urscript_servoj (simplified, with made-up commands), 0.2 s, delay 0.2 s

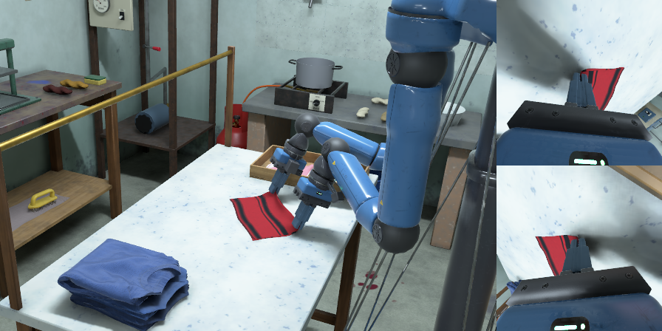R joints -7 -5 113 12 -87 -119, 467 -120 28, 32 25 -92, -73 -56 -40, 2. L joints -50 -10 118 -24 -106 -10, 334 52 29, 31 24 -92, 73 57 39, 2. Torso joints 670. Base. Camera -20 1340 759, 34 -86 -39, -92 -39 5
right: servoj([-0.1270, -0.0862, 1.9713, 0.2060, -1.5248, -2.0701])
right: rq_move(250)
left: servoj([-0.8644, -0.1760, 2.0630, -0.4166, -1.8474, -0.1666])
left: rq_move(250)
set_torso([0.670])
set_base([0.000, 0.000, 0.0000])

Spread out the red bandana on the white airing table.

right: servoj([-0.1149, -0.0967, 1.9738, 0.2085, -1.5362, -2.0868])
right: rq_move(255)
left: servoj([-0.8720, -0.1737, 2.0580, -0.3895, -1.8564, -0.1520])
left: rq_move(255)
set_base([0.000, 0.000, 0.0003])
